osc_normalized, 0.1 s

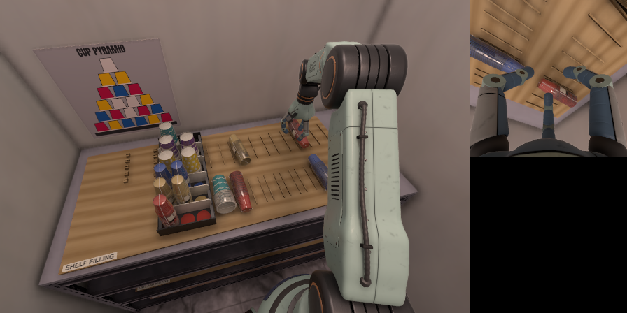R 512 -316 158, -1 1 -100, 99 -13 -1, 55, tips 0 -35 146, 30 18 146, -31 17 147. Base. Camera 40 177 737, 59 -28 -75, -43 -90 0

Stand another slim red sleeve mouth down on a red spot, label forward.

[-0.008, -0.147, -0.055, -0.009, 0.004, -0.040, 0.23, 0.000, 0.000, 0.000, 0.000, 0.000, 0.000, 0.000, 0.000, 0.000, 0.000, 0.000, 0.000]
